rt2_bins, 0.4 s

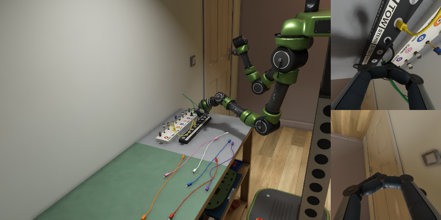R 538 -508 1213, 57 -63 -53, 78 62 9, 0, tips 0 -17 145, 12 -21 97, -12 20 147. L 630 -7 882, 48 -31 -82, 84 41 34, 0, tips 0 10 146, 12 21 98, -12 -10 144. Base. Camera -52 1500 1624, 50 -78 -39, -85 -52 -7

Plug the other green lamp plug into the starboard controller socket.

0 128 128 128 128 128 128 255 128 128 128 128 128 128 128 128 128 128 128 121 126 127 128 255 128 128 128 128 128 128 128 128 128 128 128 128
